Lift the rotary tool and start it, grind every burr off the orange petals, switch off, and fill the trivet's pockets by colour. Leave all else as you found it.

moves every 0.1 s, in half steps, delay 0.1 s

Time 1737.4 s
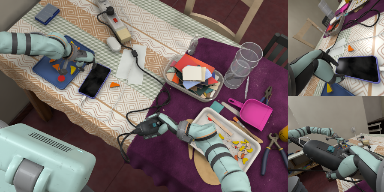C564 R522750336412537470464492593014t511514606i521547604m505533591e576700266 L471771406499600500411499455016t512480604i513439606m505463563e384701378

L524490498502462499500
L514490498502476499500
L506494498502488499500
L500496497
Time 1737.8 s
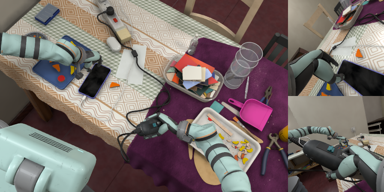C564 R522750336412537470464492593014t511514606i521547604m505533591e576700266 L476770407500600500424500435016t512480604i513439606m505463563e388702380

hold
hold
hold
hold
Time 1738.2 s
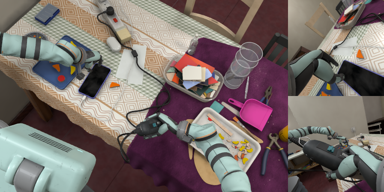C564 R522750336412537470464492593014t511514606i521547604m505533591e576700266 L476770406500600500424500435016t512480604i513439606m505463563e388702380

hold
L500496497
hold
hold
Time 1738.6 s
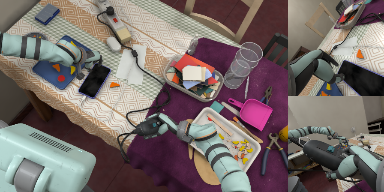C564 R522750336412537470464492593014t511514606i521547604m505533591e576700266 L476770407500600500424500435016t512480604i513439606m505463563e388702380

hold
hold
hold
hold
